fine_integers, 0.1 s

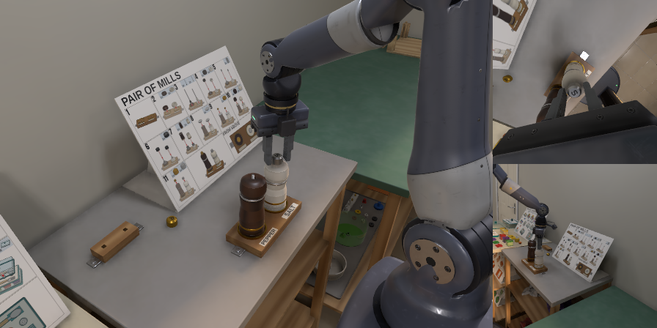R 429 -146 162, 0 0 -100, -60 -80 0, 35. Base. Camera 95 489 648, 45 -68 -58, -83 -55 1
42949,-14576,16179,29802,-9873,-69,3476,0,0,0

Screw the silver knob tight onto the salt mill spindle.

42997,-14566,16145,29762,-9985,-79,0,-15,3,0
